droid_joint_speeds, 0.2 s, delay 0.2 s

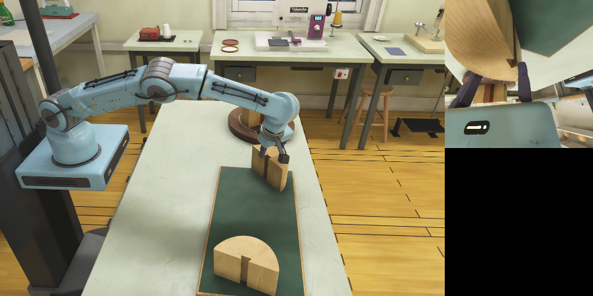R joints 19 62 23 48 -38 100 -161, 707 -83 954, -17 25 -95, -82 -58 0, 67. Torso joints 531. Base. Camera 619 -940 1558, -4 82 -57, 100 5 0

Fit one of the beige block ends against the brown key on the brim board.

[-0.01, -0.04, -0.01, 0.00, -0.01, 0.03, 0.02, 0.19, 0.001, 0.000, 0.000, 0.00]
